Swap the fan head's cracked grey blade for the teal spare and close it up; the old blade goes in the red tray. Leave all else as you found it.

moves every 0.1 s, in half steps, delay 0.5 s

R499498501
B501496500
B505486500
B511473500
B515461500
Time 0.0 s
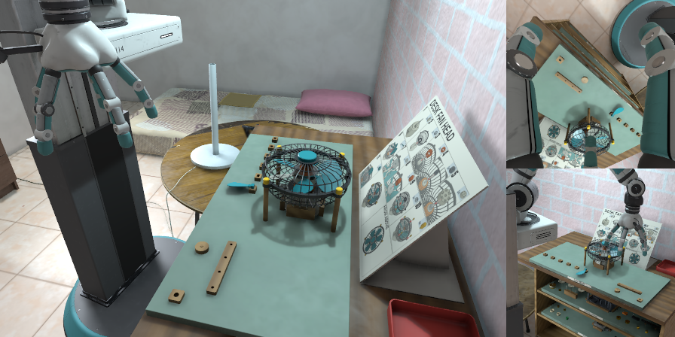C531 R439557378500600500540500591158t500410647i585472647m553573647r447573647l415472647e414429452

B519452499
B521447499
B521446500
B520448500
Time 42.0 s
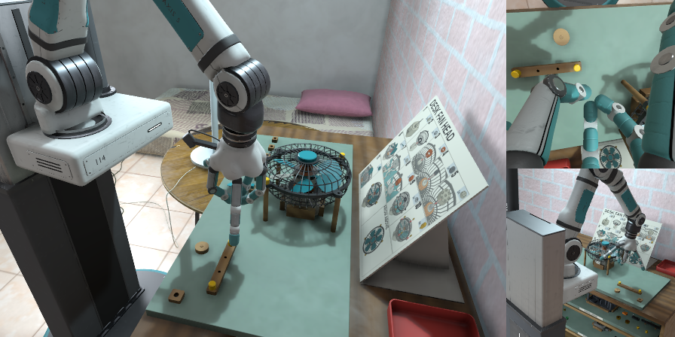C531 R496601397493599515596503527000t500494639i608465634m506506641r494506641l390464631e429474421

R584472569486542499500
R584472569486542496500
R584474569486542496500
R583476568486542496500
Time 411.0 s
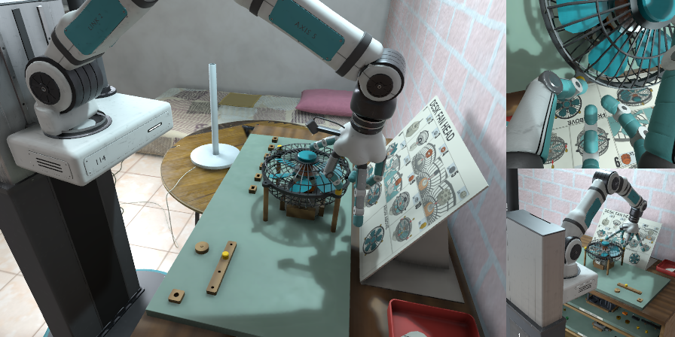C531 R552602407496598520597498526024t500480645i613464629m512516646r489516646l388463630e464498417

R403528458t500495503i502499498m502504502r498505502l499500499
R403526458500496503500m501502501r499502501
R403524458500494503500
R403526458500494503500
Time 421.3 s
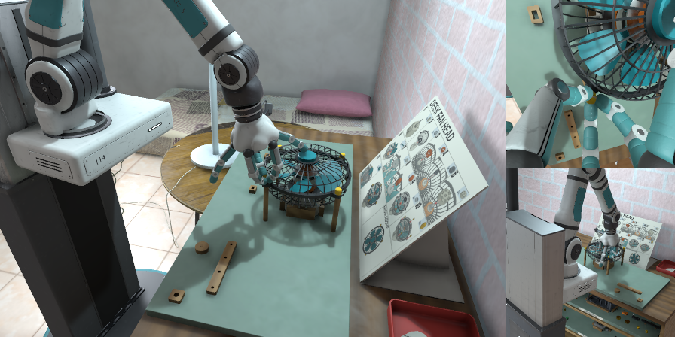C531 R507606416522597503525497403007t500491643i611464630m507511645r493510645l390464630e424472429

R501518501
hold
R501518501
hold
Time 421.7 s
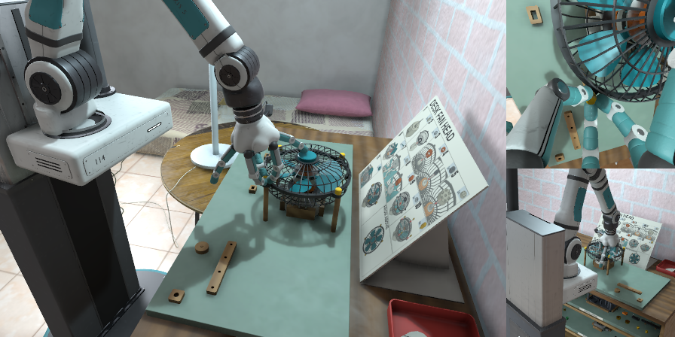C531 R508607416522597502525497403007t500491643i611464630m507510645r493510645l390464630e426472429

hold
R500510500
R499502499i501500500
R499498499
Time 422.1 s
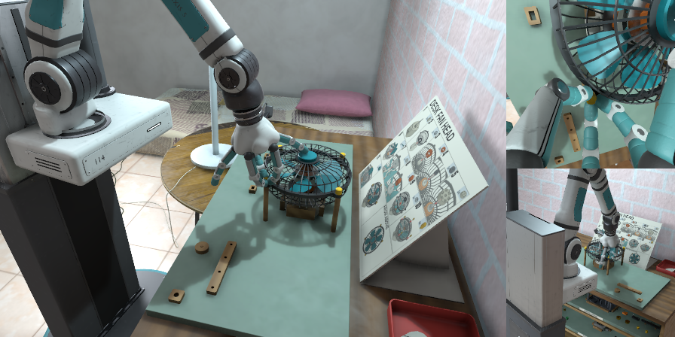C531 R508608416523597502525496403007t500490644i612464629m508510645r493510644l390464630e426472429

R497494500i499500500
Ri498501501
hold
hold
R499496499t500520486m488483486r512483487l499500500
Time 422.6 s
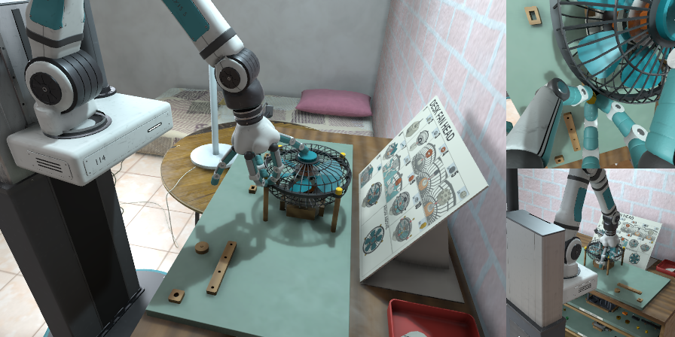C531 R508608416522597503525497403007t500490644i613463629m507510645r493510645l390464630e426472429

Rt500500499m500499500r500499500l500501500
Rt500499500m500501500r500501500l501500500
hold
Rt500501499m500500499r500500499
Rt500500499m501500499r500500499
Rt500496499i501499499m503504499r498503499
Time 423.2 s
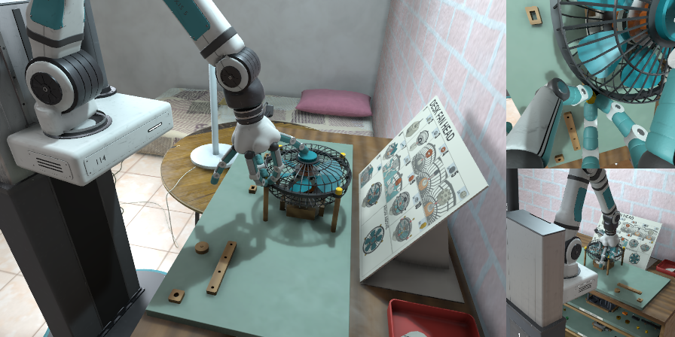C531 R508607416522597503526497403009t500489644i611464630m508511646r492510645l389464630e425472429

Rt500492501i502499499m505506500r496505500l496499498
Rt500492502i500499500m504505501r496506501l497499499
Ri500500501r497504501l500500501
Ri501500500r499502501l499500499
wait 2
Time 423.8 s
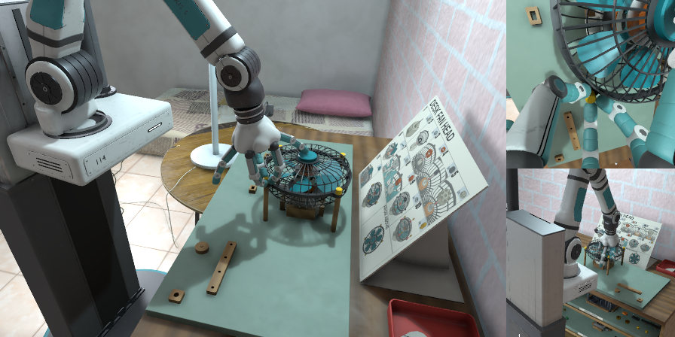C531 R508607416522597503526497403016t500485644i611464630m510514645r490513645l392465632e425472429

R497482497l499500500
R499466493
R501474477l500499500
R506492465l501500500
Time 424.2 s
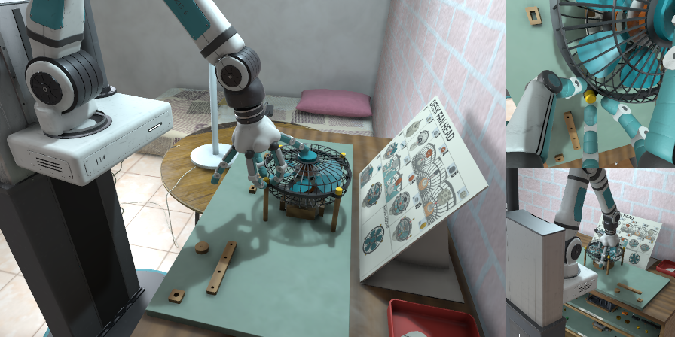C531 R508607416522597503525497403028t500479646i613463629m513518646r487518646l389464630e425472429

R506508473
R500516492l497499497
R497516500l496499496
R497516500t500498501l496499496
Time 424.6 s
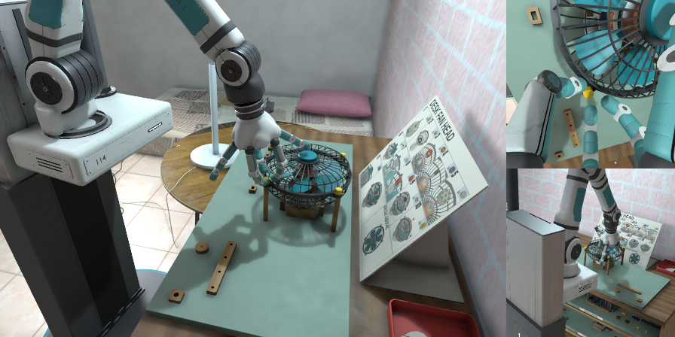C531 R508603415522597502526497403028t500478646i613463629m513518646r487518646l387464629e422471429

R497516500t500497502l497499497
R497514497t500495503l498499498
Rt500494504
Rt500493505l497499497
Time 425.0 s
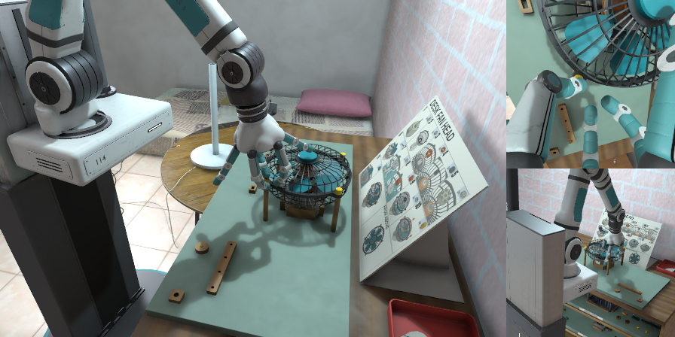C531 R509604411522597503526497403027t500480645i613463629m513518646r487518646l390464632e425472427

R497510497t500489505m502503500r498502500
R497488497t500484505m504506501r496505500
R496462496t500478504m506508500r494508500
R488432489499498501500t500483501m507509501r493509501
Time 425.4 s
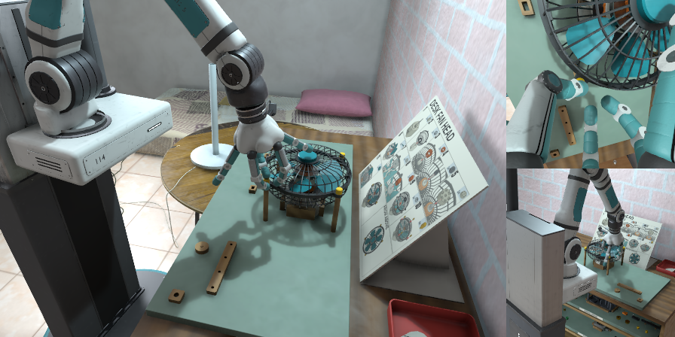C531 R509605412522597503526497403026t500481644i613463629m513518646r487518646l389464631e425472427

R473416479498498504500t500492498m507509500r493510500
R451432461498498510500t500496498m507510500r493510500
R433456444496498514500
R427466437498498515500
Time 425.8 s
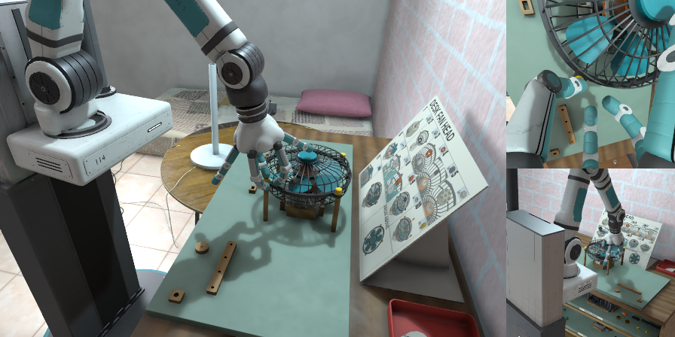C531 R509602411522598503525497403039t500470648i613463629m515521646r485521646l388464630e422471428

R425468435498498515500
R425468435498498515500
R429470440498498515500
R444476450498498513500
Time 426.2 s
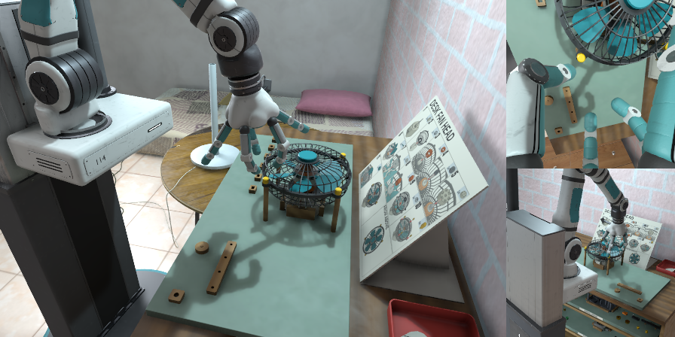C531 R502588405517599502527497404065t500458647i613463629m523532647r477532646l388463630e410469431

R459484464498498510500
R478492482498500507500
R493498493
R499500499
